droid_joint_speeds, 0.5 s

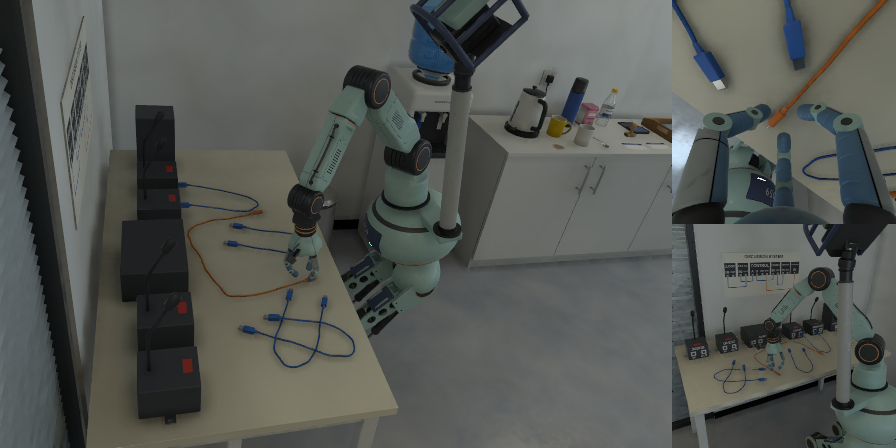R joints -33 30 106 -5 42 107, 352 257 791, -12 -3 -99, 34 -94 -2, 36, tips 0 -26 147, 22 13 147, -23 13 147. Torso joints 190. Base. Camera 824 1492 1821, -34 -77 -54, -94 31 14

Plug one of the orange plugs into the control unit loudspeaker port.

[-0.02, -0.02, 0.24, -0.16, -0.37, 0.13, 0.88, 0.000, 0.020, -0.006, -0.023, -0.014, -0.008, 0.024, -0.015, -0.008, 0.000, 0.000, 0.000, 0.000]
